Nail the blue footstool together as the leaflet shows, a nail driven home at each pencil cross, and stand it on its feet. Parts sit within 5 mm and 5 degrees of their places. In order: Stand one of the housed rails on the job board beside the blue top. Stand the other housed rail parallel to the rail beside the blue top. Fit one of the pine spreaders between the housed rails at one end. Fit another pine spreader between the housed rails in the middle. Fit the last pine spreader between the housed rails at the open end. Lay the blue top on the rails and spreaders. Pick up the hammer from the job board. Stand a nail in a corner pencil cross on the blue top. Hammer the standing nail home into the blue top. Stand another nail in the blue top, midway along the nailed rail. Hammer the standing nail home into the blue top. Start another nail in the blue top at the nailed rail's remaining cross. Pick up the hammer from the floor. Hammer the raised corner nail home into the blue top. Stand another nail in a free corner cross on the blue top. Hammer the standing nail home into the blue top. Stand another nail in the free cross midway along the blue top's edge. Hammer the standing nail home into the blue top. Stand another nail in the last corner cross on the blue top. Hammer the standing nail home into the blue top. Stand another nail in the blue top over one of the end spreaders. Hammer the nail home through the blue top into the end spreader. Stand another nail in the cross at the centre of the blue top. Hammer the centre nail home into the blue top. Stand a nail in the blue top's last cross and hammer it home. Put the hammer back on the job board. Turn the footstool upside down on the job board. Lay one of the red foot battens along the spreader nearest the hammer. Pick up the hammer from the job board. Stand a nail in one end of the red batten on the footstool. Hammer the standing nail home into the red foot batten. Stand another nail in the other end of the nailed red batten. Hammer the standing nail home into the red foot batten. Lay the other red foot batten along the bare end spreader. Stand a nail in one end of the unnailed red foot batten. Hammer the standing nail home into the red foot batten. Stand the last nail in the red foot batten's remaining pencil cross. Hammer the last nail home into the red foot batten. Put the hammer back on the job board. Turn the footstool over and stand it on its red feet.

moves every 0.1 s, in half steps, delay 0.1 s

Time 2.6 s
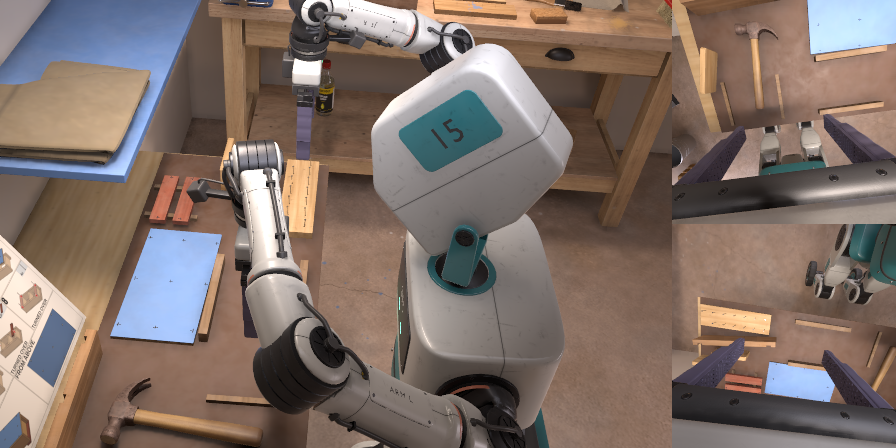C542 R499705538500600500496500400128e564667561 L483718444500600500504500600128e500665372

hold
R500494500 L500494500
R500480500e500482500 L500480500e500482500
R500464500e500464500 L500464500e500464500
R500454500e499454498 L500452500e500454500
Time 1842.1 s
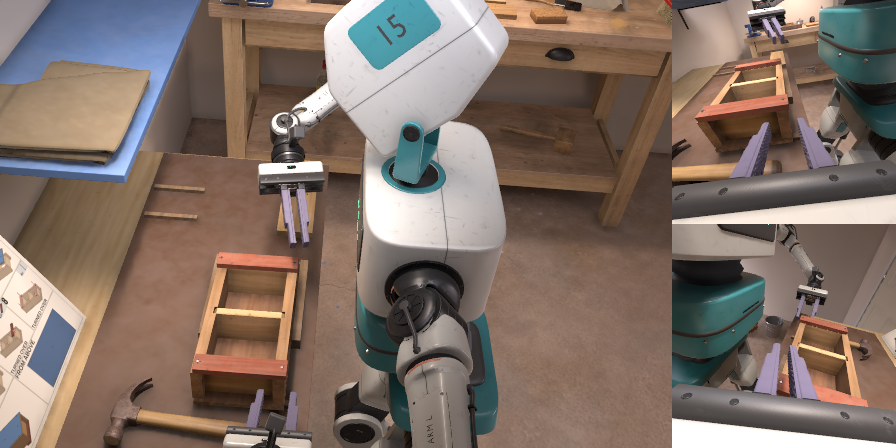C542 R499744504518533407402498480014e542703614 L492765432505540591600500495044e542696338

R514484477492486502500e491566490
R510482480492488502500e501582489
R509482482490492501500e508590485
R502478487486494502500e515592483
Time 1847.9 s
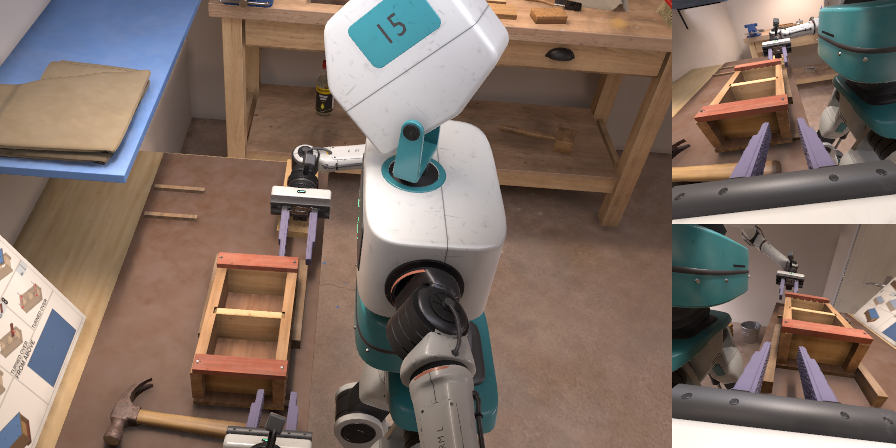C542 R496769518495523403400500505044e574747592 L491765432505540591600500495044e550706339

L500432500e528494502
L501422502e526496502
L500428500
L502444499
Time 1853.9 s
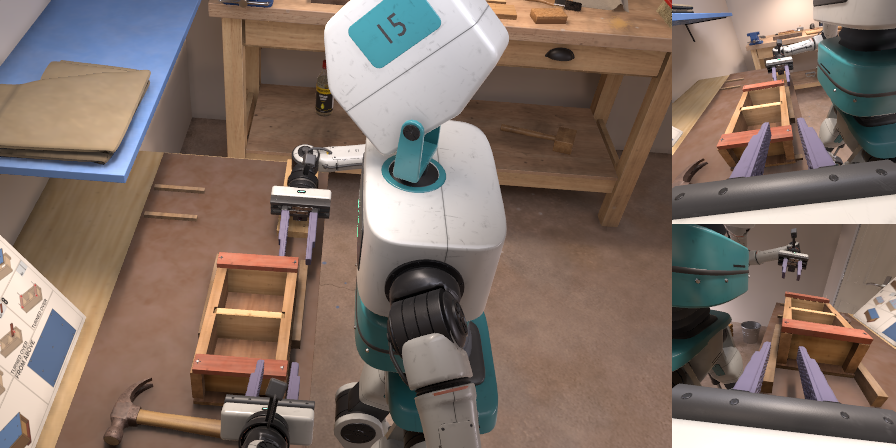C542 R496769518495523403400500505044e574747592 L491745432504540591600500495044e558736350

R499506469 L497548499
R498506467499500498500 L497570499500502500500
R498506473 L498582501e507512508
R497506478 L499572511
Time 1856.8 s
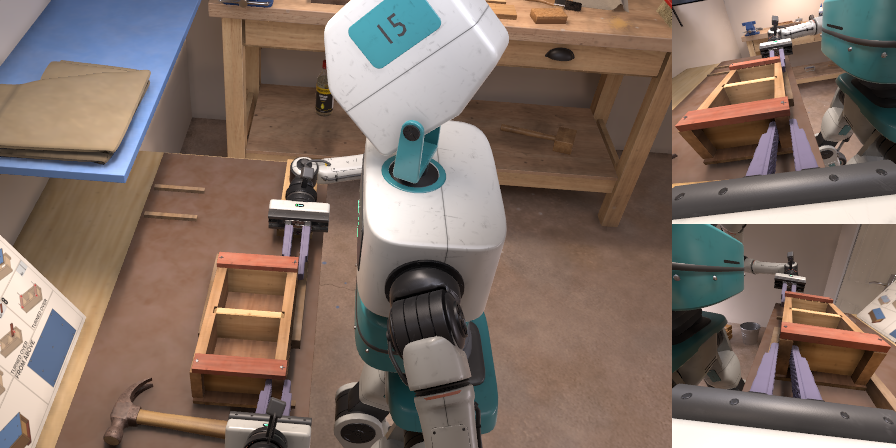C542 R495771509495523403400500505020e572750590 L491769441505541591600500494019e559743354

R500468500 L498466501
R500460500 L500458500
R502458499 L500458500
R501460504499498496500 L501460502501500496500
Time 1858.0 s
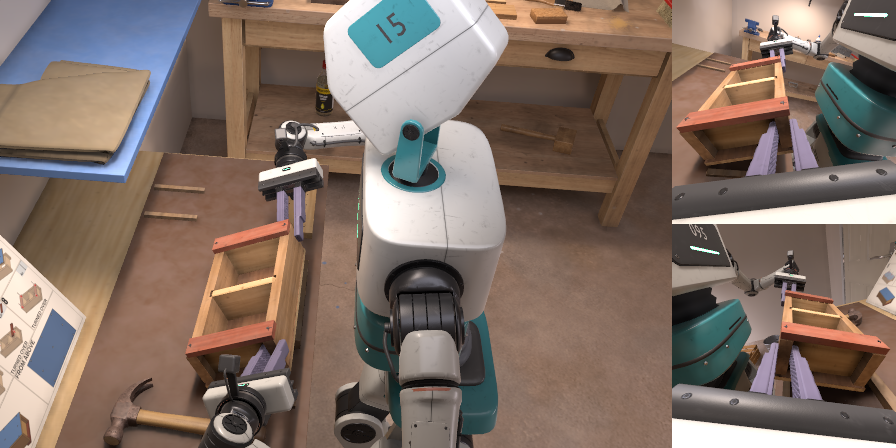C542 R493747513506521402411545504020e561737602 L490745445523536591589455496019e539731346

R489464512498498467500 L490466509500500466500
R487468512498498467500 L488470510500500466500
R485472511498500467500 L488472510500500466500
R485474511497500465500 L486474509500500466500
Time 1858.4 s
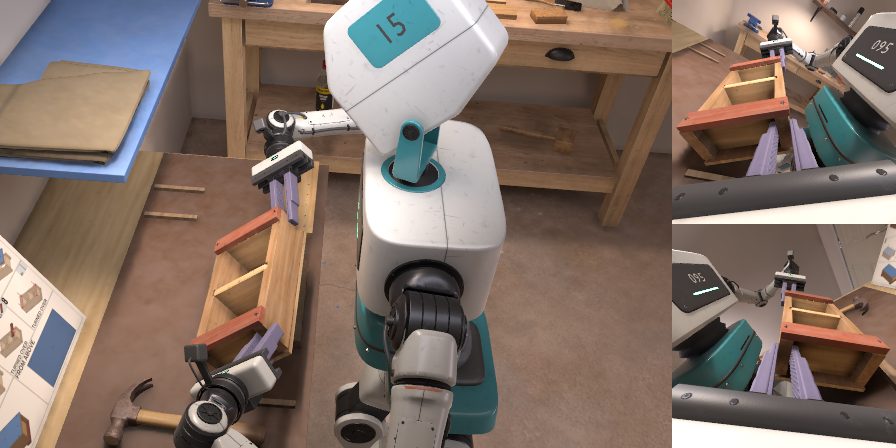C542 R491740515512517402426568503020e554733606 L487739447531530590573432497019e530733348

R485476511497500465500 L486478509500500466500
R483480512500500466500 L484482509500500468500
R483482512499500465500 L484484509500500466500
R481488512497500465500 L482488510500500466500
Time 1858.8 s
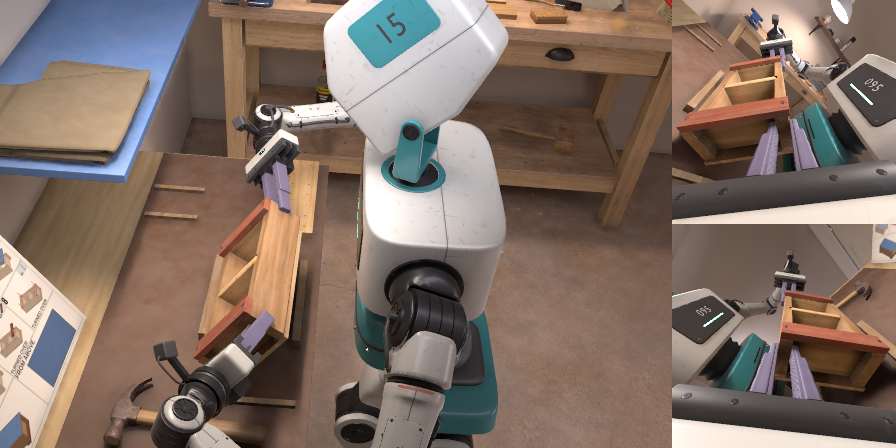C542 R487736518517513402447585502020e547731607 L483735449538521590552415498019e522736352

R481490512497500465500 L482492510500498466500
R480496510497500465500 L482496510502498466500
R480502510497500465500 L482502508502498466500
R478510511497502465500 L482510510499498465500
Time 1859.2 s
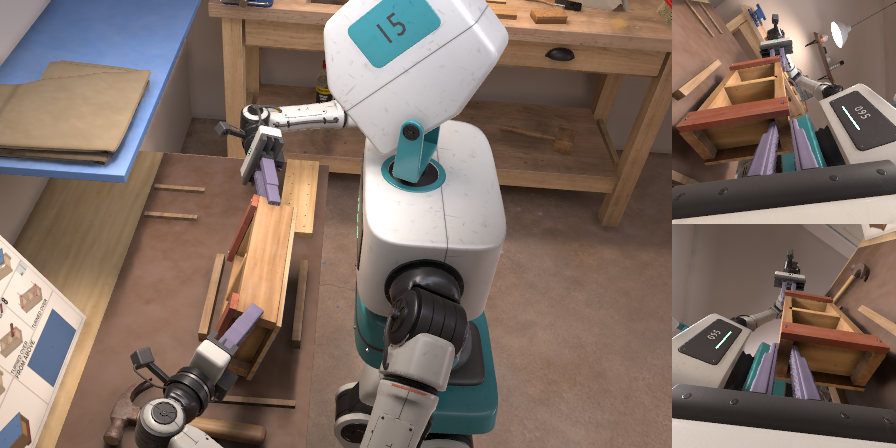C542 R483735520520507402472596501020e542732606 L480735452541511590528404499019e517739356

R478518511499502465500 L480518510500498466500
R480520510498502467500 L482522508500498468500e488514516
R483520507499502471500 L485520507500498473500e492510513
R489524506498502482500 L491522505501498483500e497510509
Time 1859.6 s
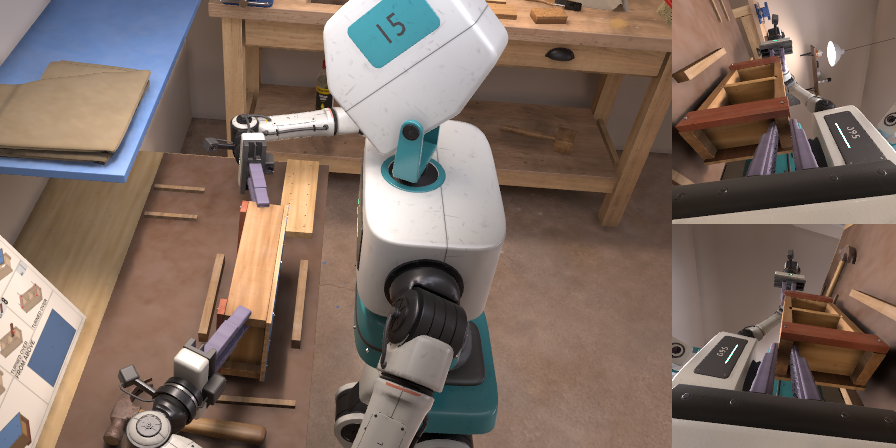C542 R479740522522501402496600500020e538736603 L476739454543502591504400500019e515742360

R495528504499502490500 L496526501501500491500
R498524501 L498524501
R500520500500502500522 L502520499502500499522
R500512500 L502512499
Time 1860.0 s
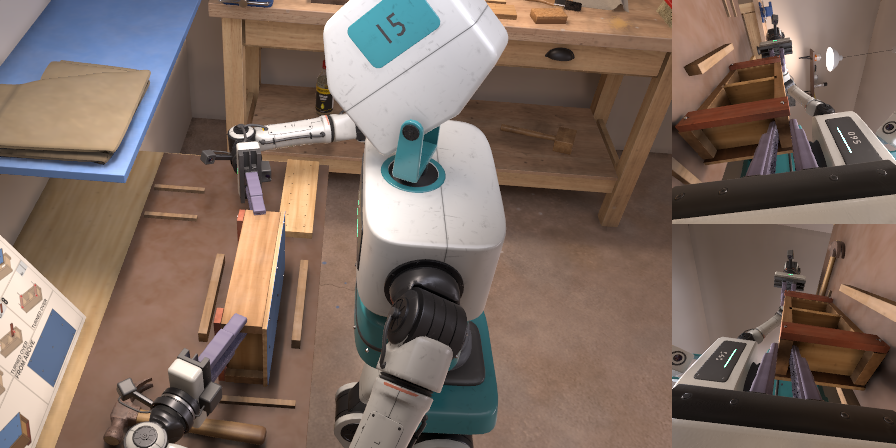C542 R478745522521500402500600500020e537738602 L475745454543500591500400500019e514744361

hold
hold
hold
hold
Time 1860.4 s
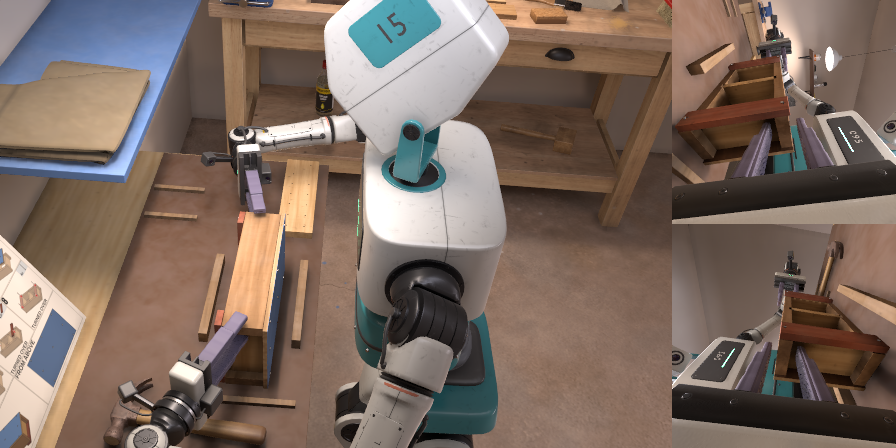C542 R478746522521500402500600500042e537738602 L475745454542499591500400499041e515745362

hold
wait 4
L503500501
hold
hold
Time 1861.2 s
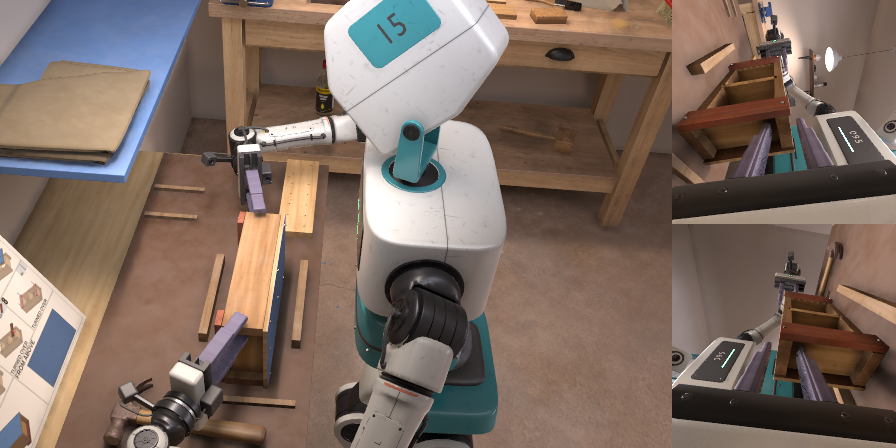C542 R478746522521500402500600500042e537738602 L475745454542499591500400499041e515745361

hold
R501500502500508500500 L500500500500492500500
R501500504500516500500 L502500499498484501500
R504500505500524500500 L501500497498476501500
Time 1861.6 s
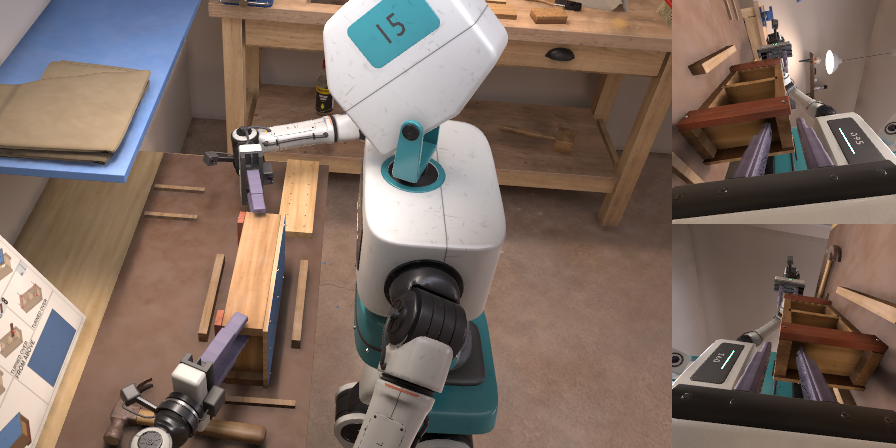C542 R478746523515500401500600500042e541736603 L475746454537500593500400500041e518744359

R503500503500530500500 L501500497500470500500
R503500503500534500500 L501500497500466500500
R505498503500534500500 L503500497500466500500
R504500501500532500500 L502500499500468500500e569484478
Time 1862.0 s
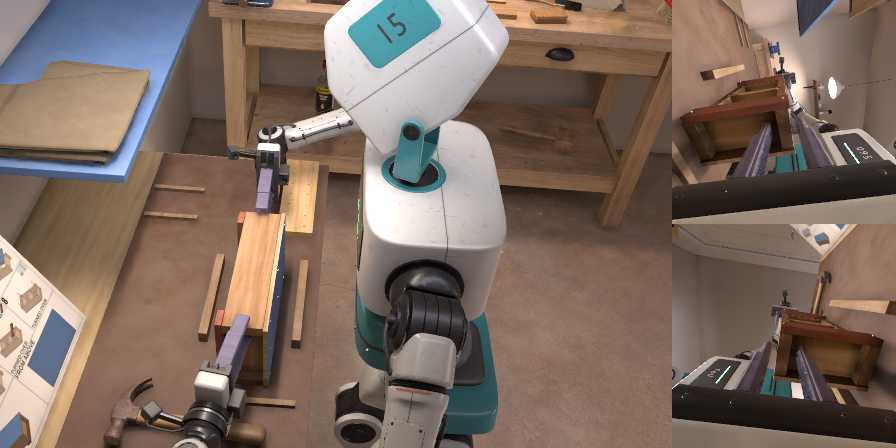C542 R479746523491500400500600500042e555725609 L476746453514501599500400501041e532738351

R503502497499530498500e559472502 L501500502500470500500e570498490
R503502497497532499500e573504485 L501500504500468500500e572502496
R505500496498532501500 L501500504500468500500e574504502
R506500498500528500500 L501500504500472500500
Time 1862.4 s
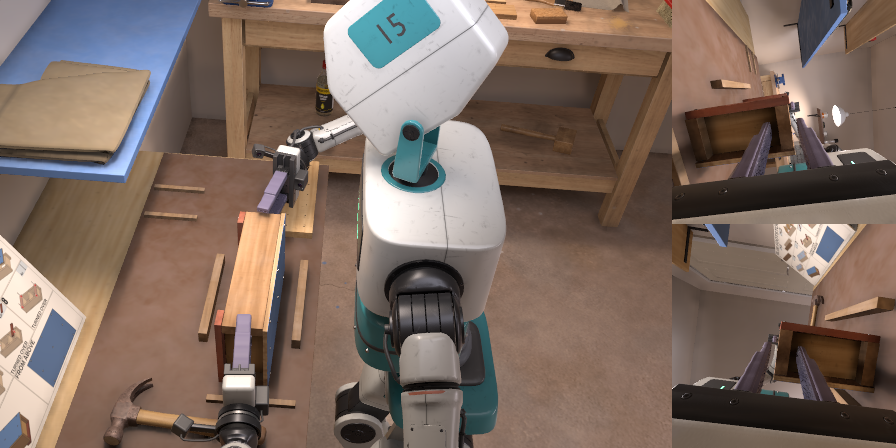C542 R479746523467499406500600499042e570723607 L476746454490501599500400501041e548738350

R502500499500522500500 L501500502502478499500e552508511
R500500500500512500500 L501500502500488500500
hold
R500502500499500498500
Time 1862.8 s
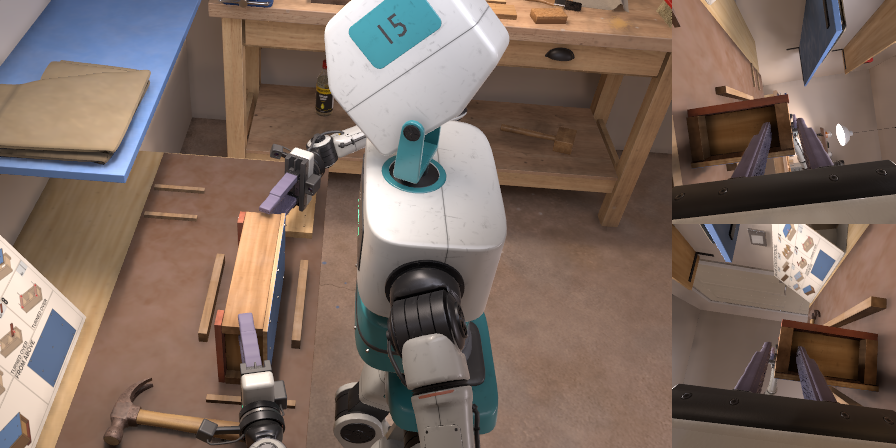C542 R480746523457500410500600500042e577724604 L476746454479501598500400501041e555738351

R500502500499500498460 L500500500502500499460
R500500500500500500460 L500500500502500499460
R500500500500500500460 L500500500500500500460
hold
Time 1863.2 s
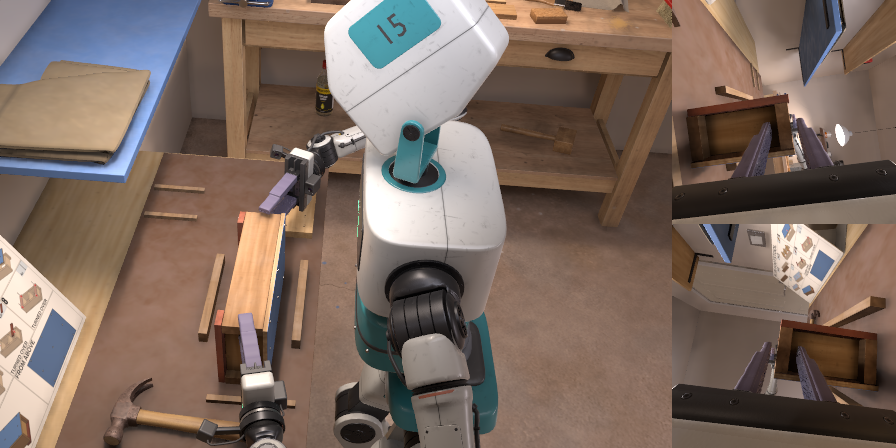C542 R480746523457500410500600500042e577724604 L476746454479501598500400501041e555739351

hold
R500500500500500500475 L501500502501500502474
R500502500
L500502500500500500500
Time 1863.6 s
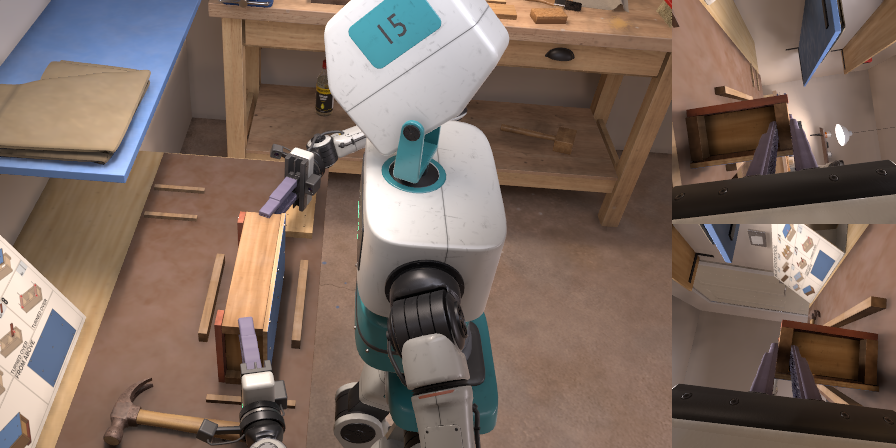C542 R480746523457499410500600499020e577724604 L476745454479500598500400500019e555739351

hold
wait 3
R500482500 L499482503
R498464501501500496500e508494498 L498464501499500498500
R494458500498498488500e503494501 L494458500499500490500
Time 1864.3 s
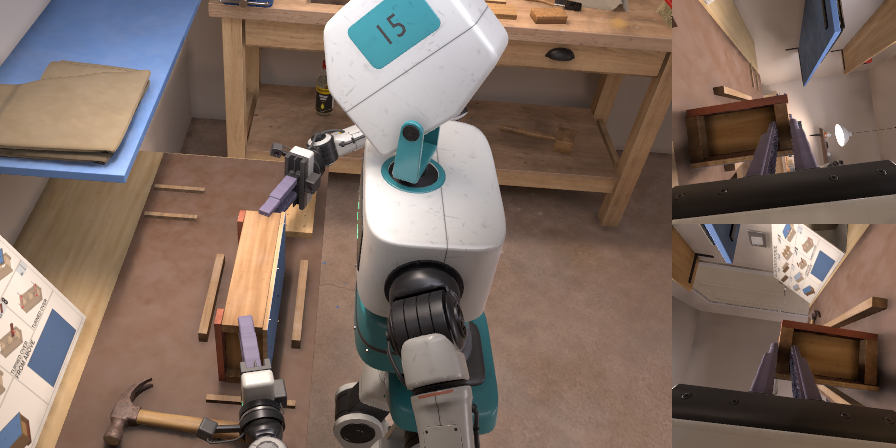C542 R479742523457501410501600500020e578723604 L476742454479501598498400501019e555737350

R489468499498498480500e492490507 L487466500498500480500e474476485
R481470500497500471500e483486512 L482472502499500471500e469480487
R479474500497500465500e475484514 L479474500498500467500e461470483
R479480500497498463500e469486516 L479480500499500465500e462474487
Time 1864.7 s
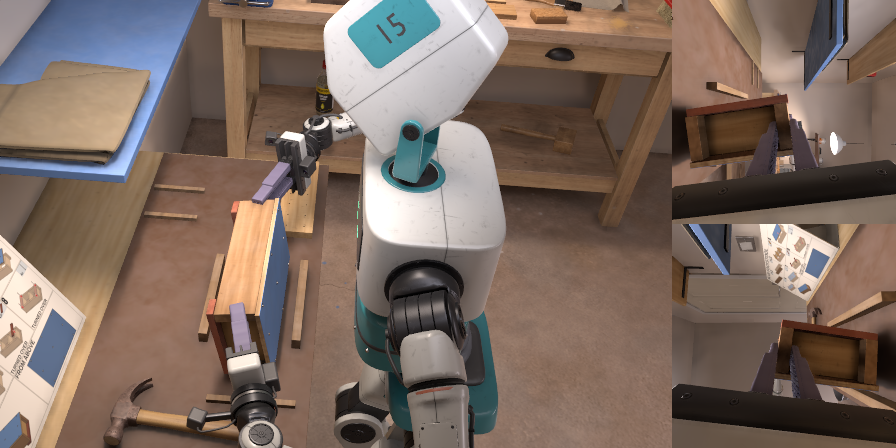C542 R476736523458508410522598499020e575720606 L472736455480506598478402502019e548731346

R479488500497500463500e467488515 L480488502497500465500e461476489
R479496500499500463500e463482516 L480498502499500463500
R479502500498500461500 L480504502499500463500
R479508500496500461500 L482508502497500463500
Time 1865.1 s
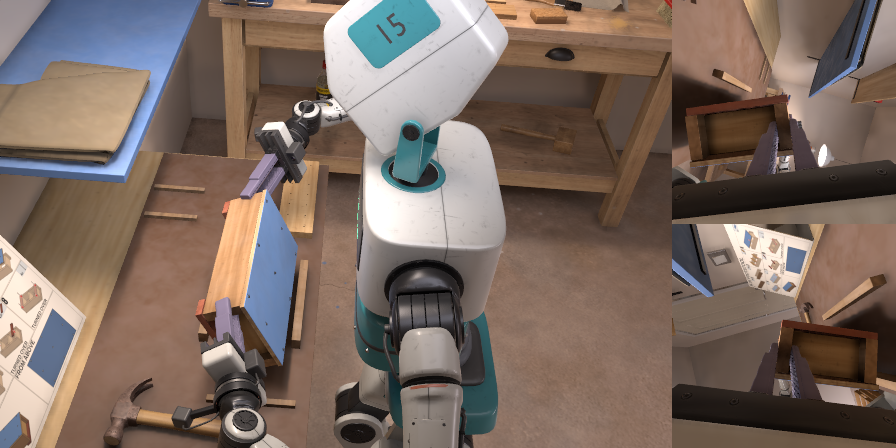C542 R471735523462518409548588498020e567716610 L468735455482513598452412503019e540726344

R481512500496500461500 L482510502497500463500
R482514502498500461500e447466513 L484516501499500463500
R484518501499500463500 L484520501499500465500
R484522501499500463500 L484522501497500465500
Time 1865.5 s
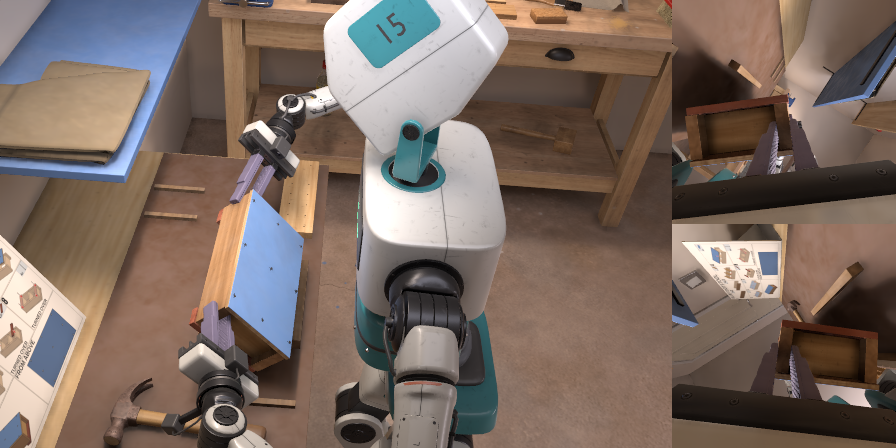C542 R467739523468526409570571496020e557708613 L463739455487518597430429504019e533725344

R484524501498500461500 L485522500497500463500
R485528500498500461500 L485526500499500463500
R487532500498500461500 L487530500499500463500
R490534501500500460500 L490532501499500463500
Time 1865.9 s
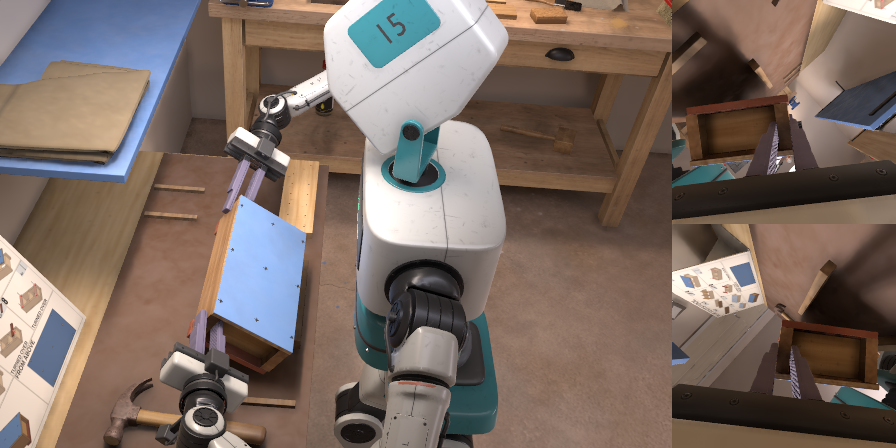C542 R464745524476532408587549495020e543695614 L460745455493523597413451505019e527728347

R490534501499500458500 L492534501499500463500
R492538501500500460500 L492536501499500463500
R492538501499500463500e428462477 L494536500499500465500
R496532499500500466500e436472476 L496530499499500471500
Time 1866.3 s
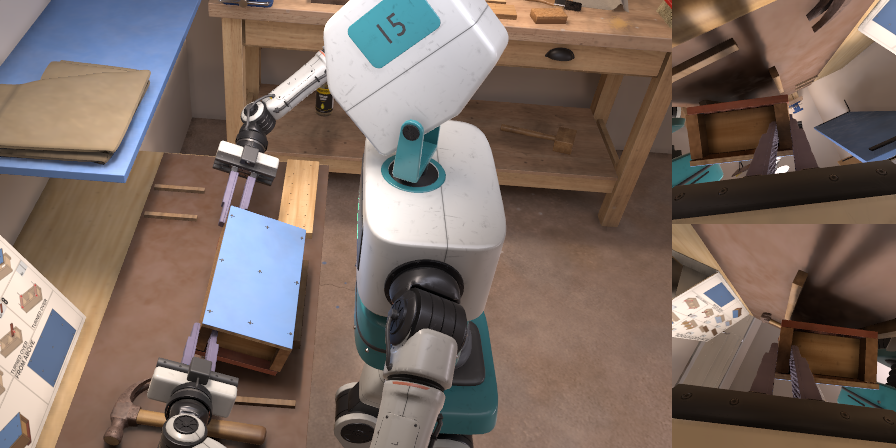C542 R462754524487536408597523495020e528687610 L458753455499526597403477505019e522732350

R498524501500500475500e452480480 L498522501499500477500
R500512500501500485500e473486488 L500510500500500487500
Re490492495
R500498500501502496500 L502498499
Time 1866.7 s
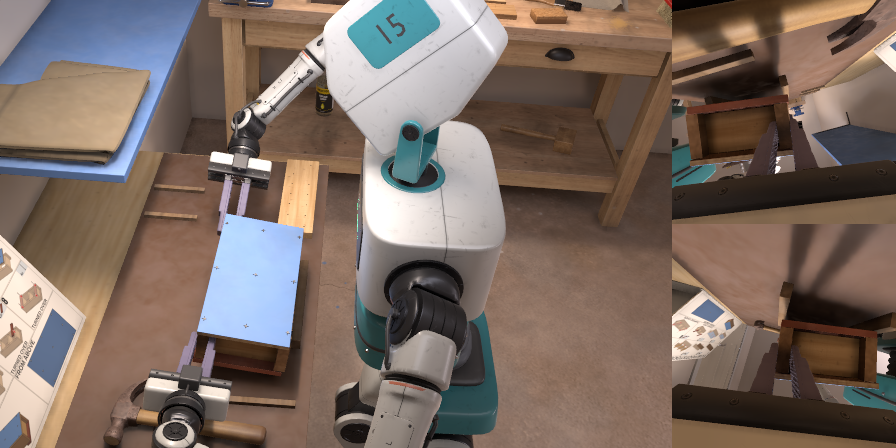C542 R461757524491538408599512496020e521684607 L458757455502526596401488505019e520733351

hold
R500502500 L502500499
R502512499500502494500e486500494 L502512499501500497500
R502526499e473496488 L502524499501500496500
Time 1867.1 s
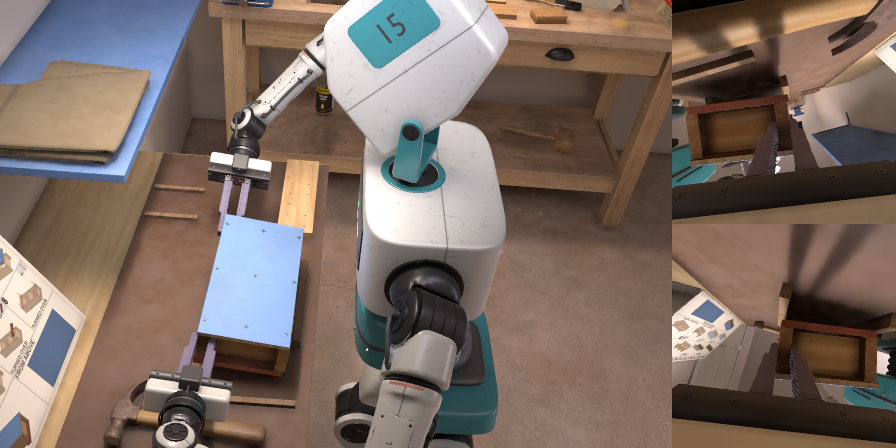C542 R461758524491538408599512495020e520684607 L458758455502526596401488505019e521733351

R503532501499502492500e470500486 L502532499501500496500
R503532501499500492500e470504486 L504530501500500494500
R508524499499502492500e478504490 L508522499
R512514498499502492500e487498493 L512514498501500496500
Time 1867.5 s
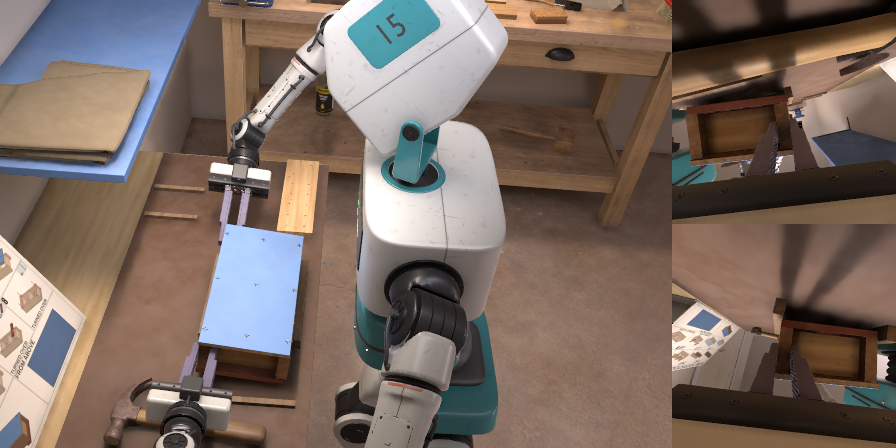C542 R462765524492537407599509495020e515685605 L458764455502526597401491505019e521736352

R510512499e490500495 L510510499
R508506499e494496495
hold
hold
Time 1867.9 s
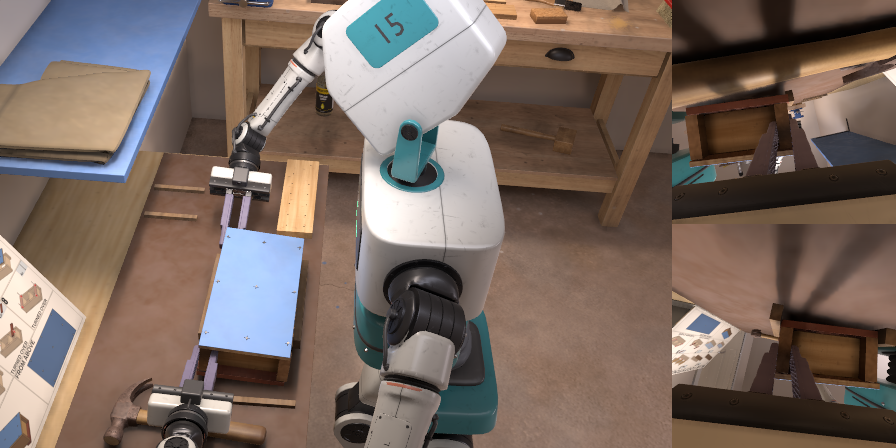C542 R462766524492537407600507494020e514685604 L458766455502526597400492504019e521736352

hold
R508500499
R508504499502500493500 L512504498500502494500
R508508498501498489500 L512508498501502489500
R508510498500498487500 L511512496501502489500
R510510499500500487500e479496488 L512512498501502489500
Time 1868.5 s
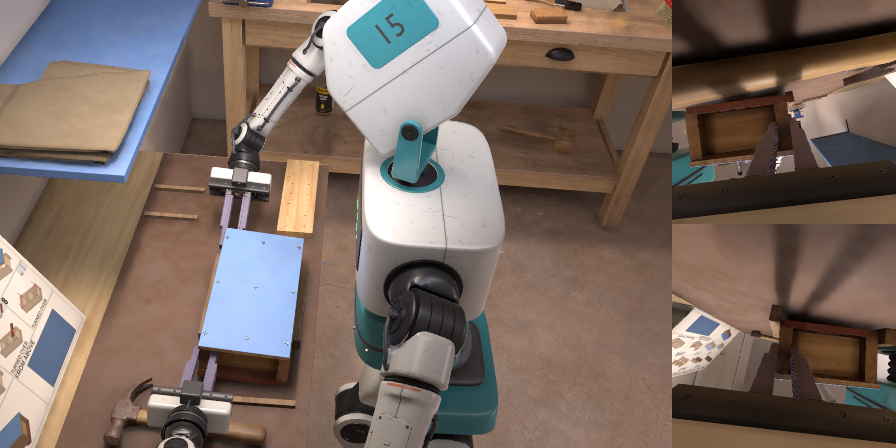C542 R462767524493537407600504495020e512685603 L458767455503526597400495504019e521737353

R510510499501500489500e479492486 L512510498
R508510498e473492481 L512510498500502494500
R508510499500498494500e467490477 L510512499
R506508500e472486477 L510510499
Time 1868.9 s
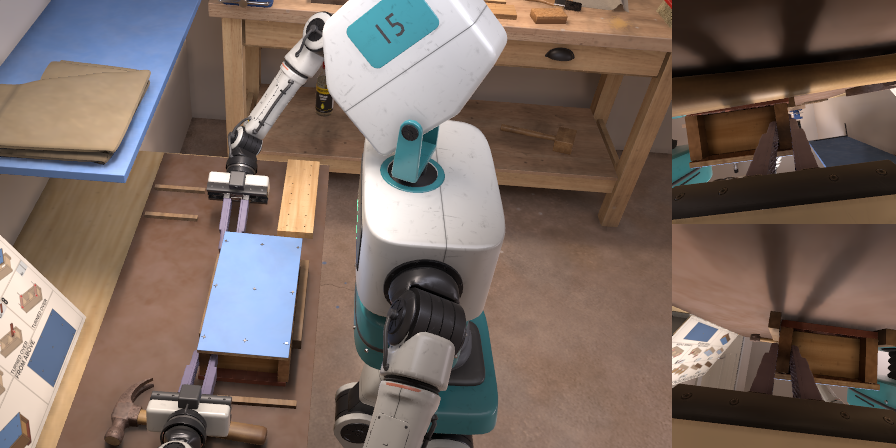C542 R461770523495537407600500494020e506683599 L458769455503526597400500504019e520738354

Re483494486 L510506499
hold
R508500499
hold
R503496501501500497500 L502498499500500500500
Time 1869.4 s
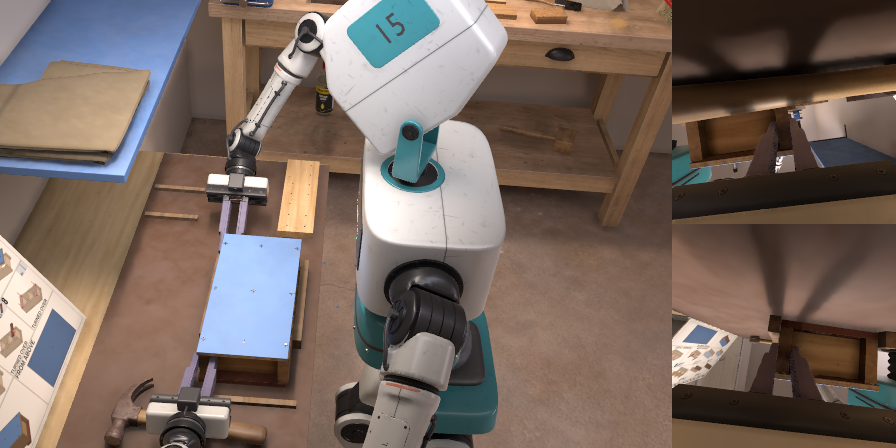C542 R461770523495537407600500495020e505682598 L458770455504525597400500504019e520738354

hold
hold
L502498499
hold
R500498500 L502498499500500500500
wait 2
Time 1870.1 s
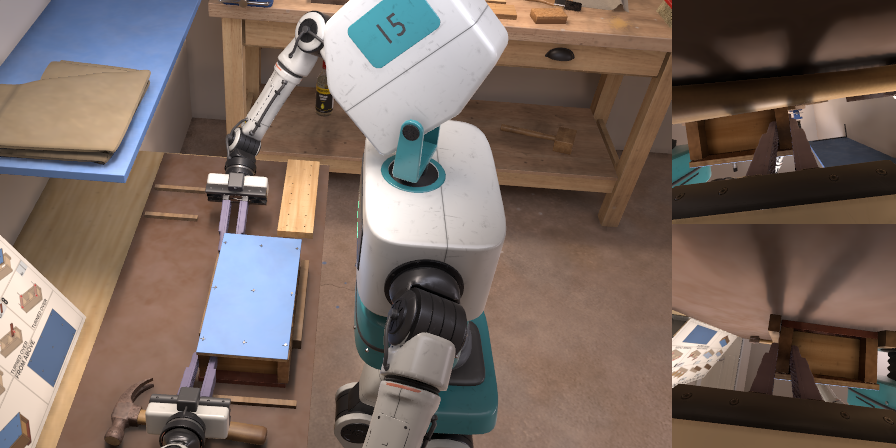C542 R461770523495538408600499495020e505682598 L458770455504525597400501504019e520738354

hold
R502500499500500500522 L500500500500500500522
hold
hold
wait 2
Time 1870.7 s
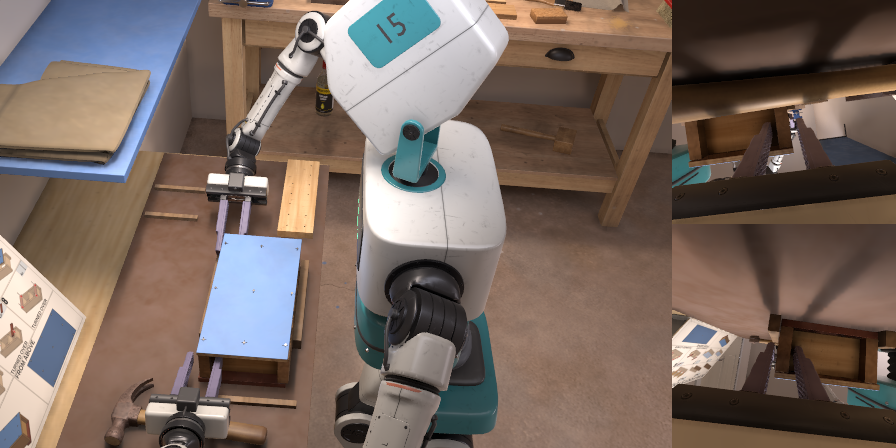C542 R462770523495538408600500495042e505682598 L458770455504525597400500504041e520738354

hold
hold
L500500500
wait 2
R504494518 L505496482498502501500
R507490536 L507494462
R508486544 L504492455
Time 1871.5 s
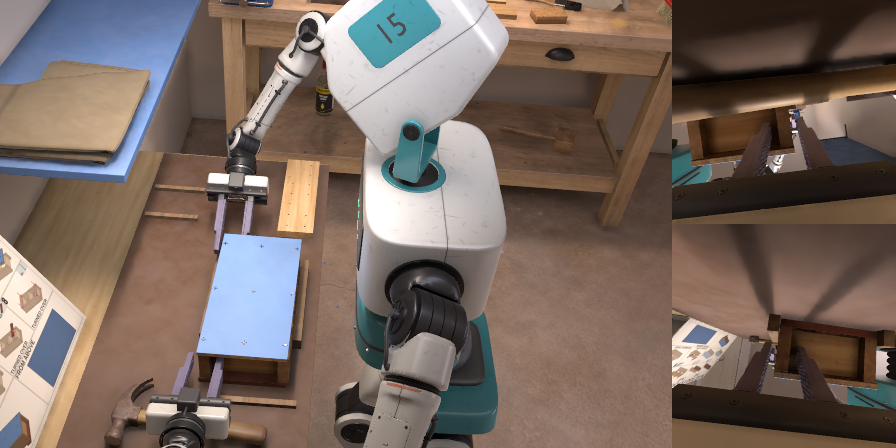C542 R462769526495538408600499495042e507681599 L459769452504526597400500504041e521736353

R504486539 L501490458
R501490523498498501500 L498494473
L499498492
R500500500 L500500500
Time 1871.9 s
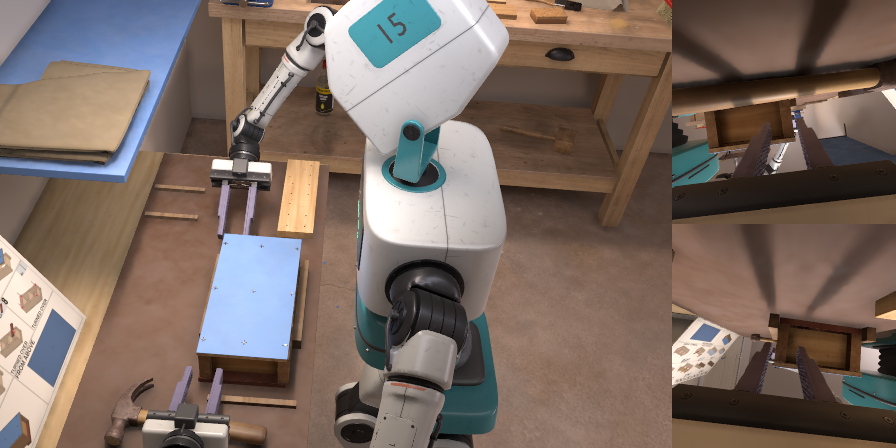C542 R463767533496537407600500495042e509680600 L459768445504526596400500504041e523734351

hold
R501496502500500500523 L500496500500500500523
R500478506 L500476494
R500452513500500500540 L498452486500500500540
